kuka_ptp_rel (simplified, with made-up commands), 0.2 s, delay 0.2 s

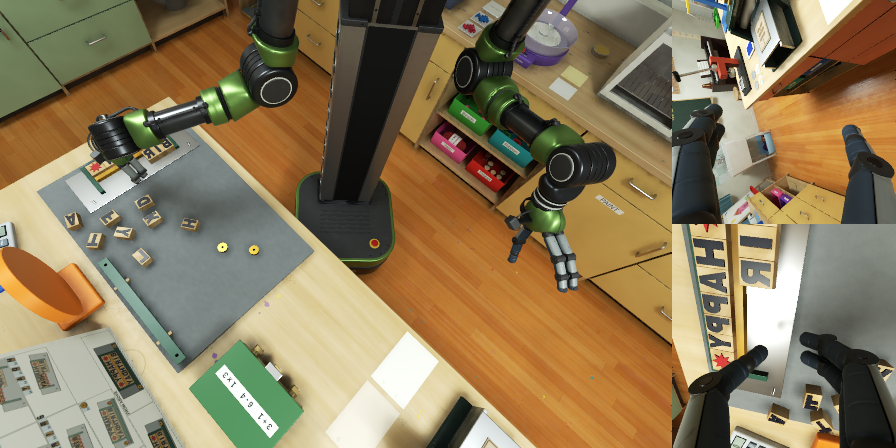R joints 68 4 80 -44 -61 -110, 178 -676 71, -8 -11 -99, 54 83 -13, 35, tips 0 -27 145, 12 25 147, -12 26 146. L joints 10 -12 124 0 -100 -1, 495 295 251, 77 14 -62, -61 -9 -78, 126, tips 0 75 145, 12 -74 147, -12 -74 147. Torso joints 765. Base. Camera 679 -203 869, -41 10 -91, 2 99 10

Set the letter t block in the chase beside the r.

R: PTP_REL {A1 -3.27, A2 5.30, A3 -7.25, A4 1.89, A5 3.80, A6 -3.42}
R: GRIP(33.5)
